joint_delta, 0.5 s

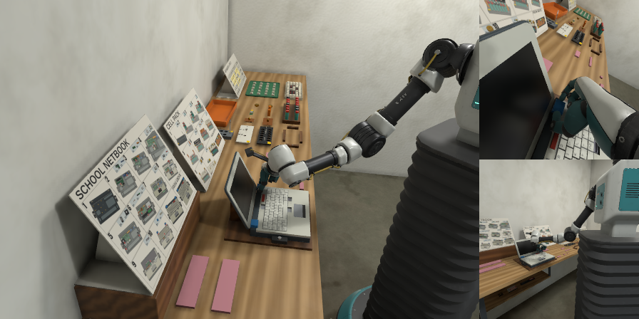R joints 25 18 57 -20 -94 132, 435 -507 49, 21 -16 -97, -71 -71 -4, 15, tips 17 26 107, 17 66 109, 7 45 63, -10 43 56, -22 41 51. Torso joints 450. Base. Camera 1197 319 810, -54 -68 -50, -79 61 3

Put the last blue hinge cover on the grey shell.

R500502489509511502485t500508496i501491496m500500500r500500500l500500500
